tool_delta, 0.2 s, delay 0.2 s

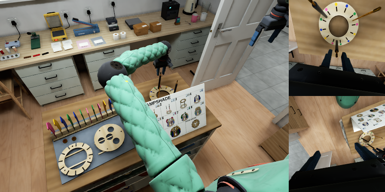R 599 435 747, 0 100 0, -95 0 -31, 110. L 142 798 901, 0 100 0, -95 0 -31, 30. Base. Camera 970, 2 76 65, 100 -3 0

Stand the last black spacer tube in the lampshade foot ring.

R501499500 L509507393500500500500 B500500500
